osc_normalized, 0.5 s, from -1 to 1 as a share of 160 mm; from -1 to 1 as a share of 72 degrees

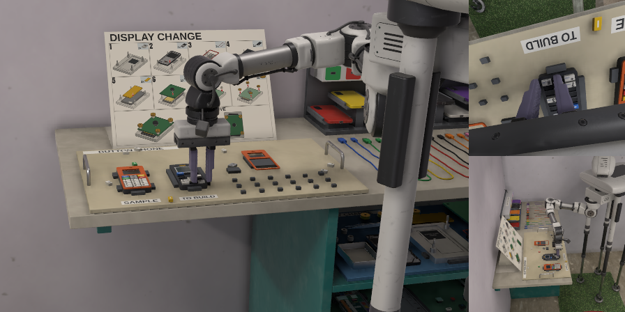R 650 96 37, 0 0 -100, 47 88 0, 21. Base. Camera -525 1120 633, 68 -65 -33, -68 -73 3

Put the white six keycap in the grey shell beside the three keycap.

[0.198, -0.001, 0.127, 0.000, 0.000, -0.006, 0.62, 0.000, 0.000, 0.000]
